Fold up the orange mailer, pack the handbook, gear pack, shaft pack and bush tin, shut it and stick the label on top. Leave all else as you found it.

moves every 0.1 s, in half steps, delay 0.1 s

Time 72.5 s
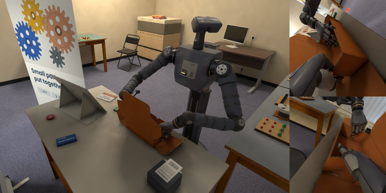C528 R495685494523596512561495421025t559603574i526640601m504646610r484641603l460623585e484643581 L527679443470591472576505435000t510463624i517452624m507455562r490457554l478458551e633651447

Rm500494504
Rm500495503
hold
Rm500496502r500501499
hold
hold
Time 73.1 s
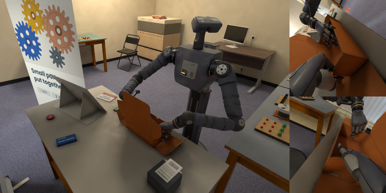C528 R495685494523596512561495421019t559603574i526640601m504634617r485636607l460623585e484643581 L527679443470591472576505435000t510463624i517452624m507455562r490457554l478458551e633651447

Rr500499500 L497522492t505484495i503514494r500500501
L497518492t501496499i500503499m500500501
Rr500498501 L497514492t500501500i500499500m500500501r500500501
Rr500496503 L495508494t501502500i500498501m500500499r500500501
Rr500495504 L498492494t501503500i500497501m500500499r500500501
Rr500495503 L500472497t502504499i499492501m500500501r500501501l500500501
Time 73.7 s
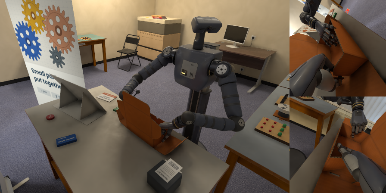C528 R495685494523596512561495421019t559603574i526641601m504633618r485633609l460623585e484643581 L527679443472592474576505436000t509467625i517452625m507455562r490457555l478458551e633651446

L504442499t503512500i497482501m500501506r500502504l500501504
L508424504503500498500t504518500i498476501m499501509r500504505l500501503
L512424499506502498500t503513500i498478500m499501509r500500505l501502505
L517434490512502499500t502505500i500488499r500501503l501500503
L524452475520504498500t501499500r500500502l500500503
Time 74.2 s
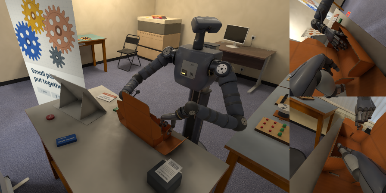C528 R494685494523597512561495421019t559603574i526641601m504633618r485629611l460623585e484643581 L530662444473594477576506435027t514483624i515426626m506457571r490459560l478460556e632646441

L530468463529506496500m500500502r500500502l500500502
L533478457535508497500r500500502
L533478457536508499500r500500502
L533478457535506497500r500500502l501500501
L531480458532506497500m500499501r500500502
